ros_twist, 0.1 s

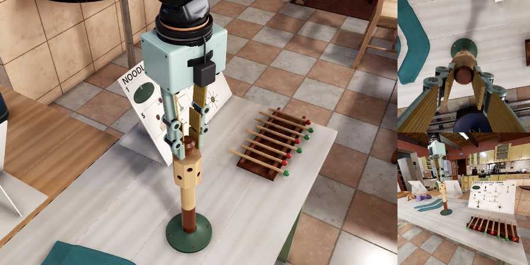R 959 -65 325, 0 1 -100, -33 -95 -1, 33. Camera 653 400 856, 38 -63 -67, -86 -51 0

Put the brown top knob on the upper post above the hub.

twist: {linear: {x: 0.000, y: 0.001, z: -0.022}, angular: {x: 0.00, y: 0.00, z: 0.00}}
gripper: {position: 0.019}
